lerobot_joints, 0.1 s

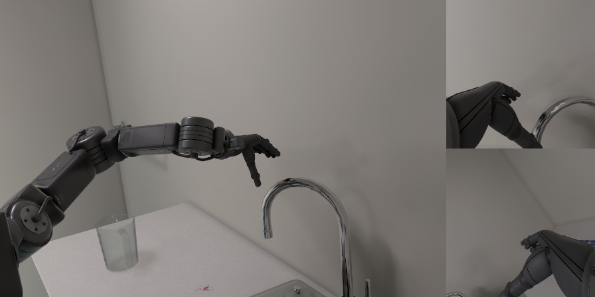R joints 27 18 -11 134 -139 66 -94, 494 -51 376, 23 96 -14, 97 -22 5, 81, tips 13 -10 103, 18 89 104, 3 90 105, -11 90 102, -24 88 86. L joints 31 104 -20 113 -136 80 -84, 455 583 383, 41 29 -87, -26 -88 -41, 81, tips 13 10 103, 18 -89 104, 3 -90 105, -11 -90 102, -24 -88 86. Torso joints 837. Camera 727 -519 733, -31 92 -25, 95 29 -11
{"right_j1.pos": 27.4, "right_j2.pos": 17.6, "right_j3.pos": -10.9, "right_j4.pos": 134.1, "right_j5.pos": -139.1, "right_j6.pos": 65.6, "right_j7.pos": -94.5, "right_grip.pos": 100, "right_thumb_x.pos": 12.5, "right_thumb_y.pos": -10.3, "right_thumb_z.pos": 103.3, "right_index_x.pos": 17.8, "right_index_y.pos": 89.0, "right_index_z.pos": 104.3, "right_middle_x.pos": 3.3, "right_middle_y.pos": 89.6, "right_middle_z.pos": 105.3, "right_ring_x.pos": -10.6, "right_ring_y.pos": 89.9, "right_ring_z.pos": 102.2, "right_little_x.pos": -23.6, "right_little_y.pos": 87.8, "right_little_z.pos": 85.8, "left_j1.pos": 31.4, "left_j2.pos": 103.6, "left_j3.pos": -20.0, "left_j4.pos": 112.6, "left_j5.pos": -136.2, "left_j6.pos": 79.8, "left_j7.pos": -84.1, "left_grip.pos": 100, "left_thumb_x.pos": 12.6, "left_thumb_y.pos": 10.3, "left_thumb_z.pos": 103.3, "left_index_x.pos": 17.7, "left_index_y.pos": -89.0, "left_index_z.pos": 104.3, "left_middle_x.pos": 3.3, "left_middle_y.pos": -89.5, "left_middle_z.pos": 105.2, "left_ring_x.pos": -10.6, "left_ring_y.pos": -90.1, "left_ring_z.pos": 102.1, "left_little_x.pos": -23.7, "left_little_y.pos": -87.9, "left_little_z.pos": 85.7, "t1.pos": 836.7}

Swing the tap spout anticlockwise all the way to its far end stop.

{"right_j1.pos": 27.3, "right_j2.pos": 17.7, "right_j3.pos": -10.8, "right_j4.pos": 134.2, "right_j5.pos": -138.9, "right_j6.pos": 65.7, "right_j7.pos": -94.5, "right_grip.pos": 100, "right_thumb_x.pos": 12.5, "right_thumb_y.pos": -10.3, "right_thumb_z.pos": 103.3, "right_index_x.pos": 17.8, "right_index_y.pos": 89.0, "right_index_z.pos": 104.3, "right_middle_x.pos": 3.3, "right_middle_y.pos": 89.6, "right_middle_z.pos": 105.3, "right_ring_x.pos": -10.6, "right_ring_y.pos": 89.9, "right_ring_z.pos": 102.2, "right_little_x.pos": -23.7, "right_little_y.pos": 87.8, "right_little_z.pos": 85.8, "left_j1.pos": 23.1, "left_j2.pos": 103.5, "left_j3.pos": -14.8, "left_j4.pos": 111.1, "left_j5.pos": -138.9, "left_j6.pos": 80.8, "left_j7.pos": -84.3, "left_grip.pos": 100, "left_thumb_x.pos": 12.6, "left_thumb_y.pos": 10.3, "left_thumb_z.pos": 103.3, "left_index_x.pos": 17.8, "left_index_y.pos": -89.0, "left_index_z.pos": 104.3, "left_middle_x.pos": 3.3, "left_middle_y.pos": -89.5, "left_middle_z.pos": 105.3, "left_ring_x.pos": -10.6, "left_ring_y.pos": -90.1, "left_ring_z.pos": 102.1, "left_little_x.pos": -23.7, "left_little_y.pos": -87.9, "left_little_z.pos": 85.7, "t1.pos": 836.5}
